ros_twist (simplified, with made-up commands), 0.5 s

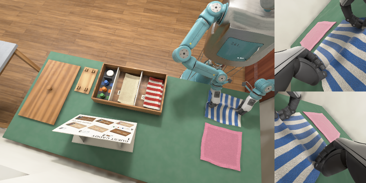R 464 -44 15, 3 1 -100, 98 22 3, 0, tips 16 43 122, 20 58 124, 4 59 124. L 457 139 15, 3 0 -100, -99 13 -3, 1, tips 17 -42 122, 22 -58 124, 4 -56 123. Base. Camera 923 -400 1063, -34 -15 -93, -31 95 -4

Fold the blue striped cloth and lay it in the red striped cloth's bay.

right_twist: {linear: {x: -0.001, y: 0.000, z: 0.014}, angular: {x: 0.00, y: 0.00, z: 0.00}}
right_gripper: {position: 0.000}
right_thumb: {thumb_x: 0.000, thumb_y: 0.000, thumb_z: 0.000}
right_index: {index_x: 0.000, index_y: -0.002, index_z: -0.001}
right_middle: {middle_x: 0.000, middle_y: 0.000, middle_z: 0.000}
left_twist: {linear: {x: 0.002, y: 0.000, z: 0.014}, angular: {x: 0.00, y: 0.00, z: 0.00}}
left_gripper: {position: 0.000}
left_thumb: {thumb_x: 0.000, thumb_y: 0.000, thumb_z: 0.000}
left_index: {index_x: 0.001, index_y: 0.004, index_z: 0.000}
left_middle: {middle_x: -0.001, middle_y: 0.002, middle_z: 0.000}
cmd_vel: {linear: {x: 0.000, y: 0.000}, angular: {z: 0.000}}
